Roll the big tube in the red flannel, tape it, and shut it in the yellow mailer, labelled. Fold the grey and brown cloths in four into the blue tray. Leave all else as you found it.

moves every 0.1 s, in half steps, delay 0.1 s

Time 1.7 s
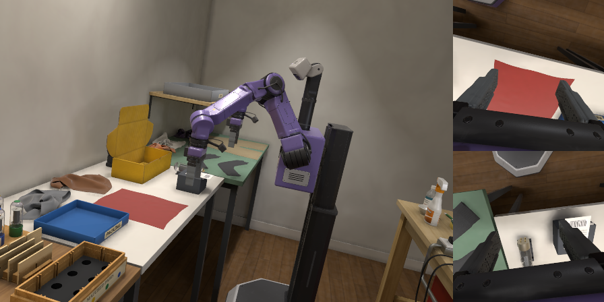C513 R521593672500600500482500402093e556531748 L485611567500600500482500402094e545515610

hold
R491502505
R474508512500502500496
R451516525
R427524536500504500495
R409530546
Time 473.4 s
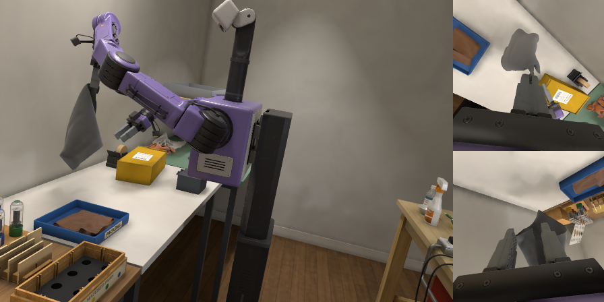C513 R402591606444561444569497428040e500548687 L383541579485598512476485596002e425520502

R453472483471484529500
R454472485473486529500
R461474487476488526500
R468480491482490522500
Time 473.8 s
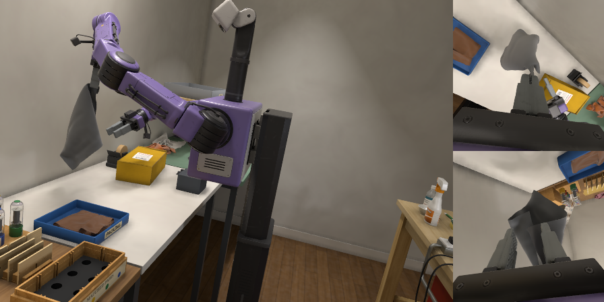C513 R395587603442543431576498435040e497552686 L383541579485598512476485596002e425520502

R479486494
hold
hold
hold
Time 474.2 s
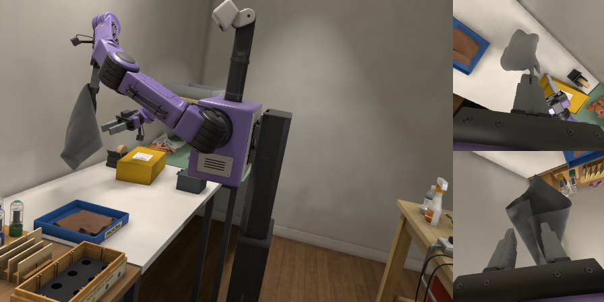C513 R390584602441532425579500438040e495557685 L383541579485598512476485596002e425520502

hold
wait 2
R497500497498496501500
R494500493496490501497
R488498489497480503500
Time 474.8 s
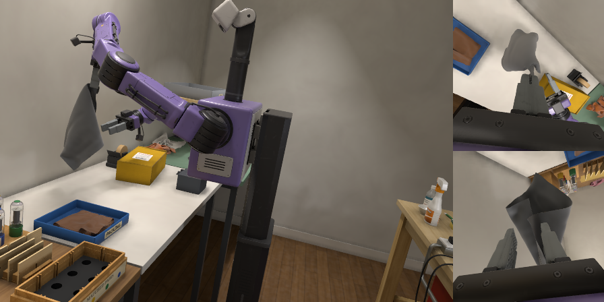C513 R390584602442531425579500439040e494558685 L383541579485598512476485596002e425520502

R485496486495472504500
R482496482495468504500
R482496482493466504500
R482496480493466504500
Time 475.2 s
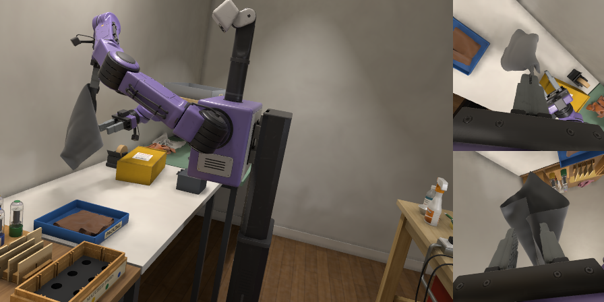C513 R388584599452528417587500450037e488563682 L383541579485598512476485596002e425520502

R482496480493468504500
R482500474
R483504470
R485508463498496501500
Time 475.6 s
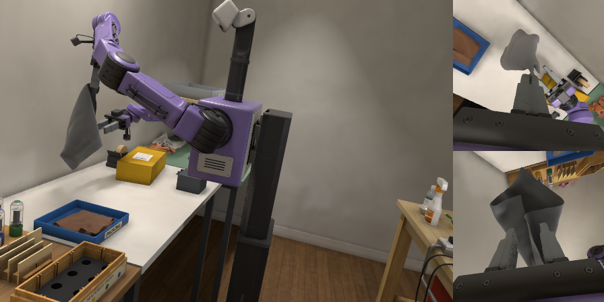C513 R385583597465525410593500464037e482565679 L383541579485598512476485596002e425520502

R486510460 L502498499
R486510460
R487510462
R488508468
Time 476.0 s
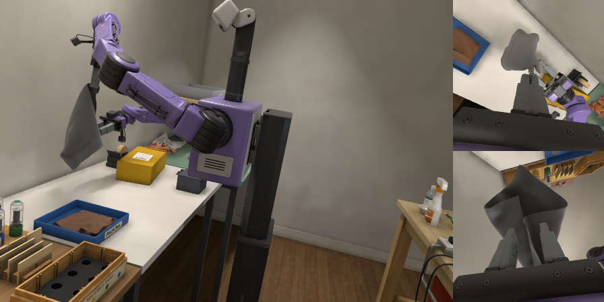C513 R383585591467524409594500466037e478567676 L384541579485598512476485596002e426520502

R492506473
R495504483
hold
hold
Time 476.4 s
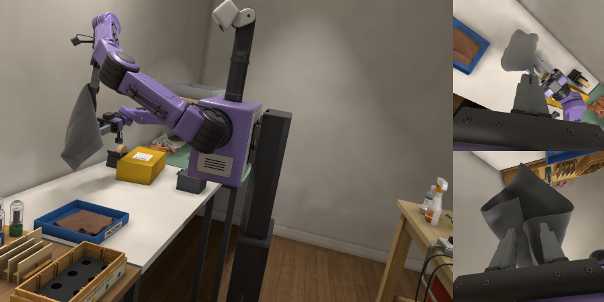C513 R381586587466524409594500465037e475567674 L383541579485598512476485596002e426520502

R500500500500500500494
R500500500
R500500500500500500494
R500500500500500500494
